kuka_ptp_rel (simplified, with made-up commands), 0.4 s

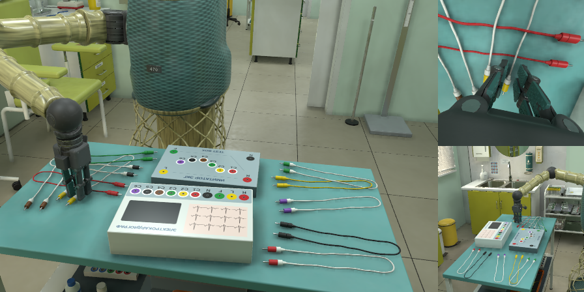R joints 97 28 72 100 94 75 -101, 735 -11 25, 0 0 -100, 15 99 0, 22. Torso joints 586. Camera 1505 591 664, -85 -22 -48, -26 97 2

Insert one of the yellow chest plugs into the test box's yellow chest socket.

PTP_REL {A1 -0.27, A2 -0.08, A3 -0.24, A4 -0.16, A5 -0.23, A6 -0.32, A7 0.22}
